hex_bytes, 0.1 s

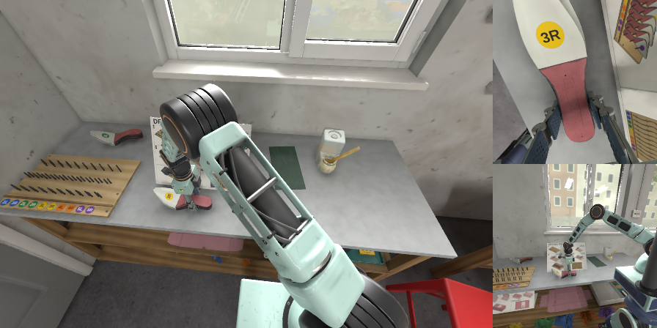R -211 731 435, 4 100 0, 13 -1 99, 47. Base. Head 6 49. Camera 760, 0 75 66, 100 0 0

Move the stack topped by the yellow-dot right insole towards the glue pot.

800800800800800800C68800800800800800
